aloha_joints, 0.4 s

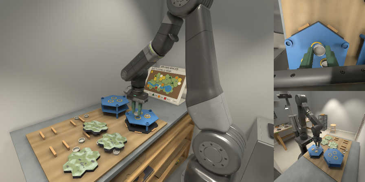R joints -2 29 99 0 52 77, 478 -47 109, 0 1 -100, 97 26 0, 28. Torso joints 464. Base. Camera -3 402 458, 70 -64 -32, -67 -75 5
[-0.040, 0.504, 1.735, 0.008, 0.901, 1.341, 0.25, 0.464, 0.000, 0.000, 0.000]

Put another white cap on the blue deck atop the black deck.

[-0.021, 0.525, 1.760, 0.001, 0.859, 1.329, 0.22, 0.464, 0.000, 0.000, 0.000]
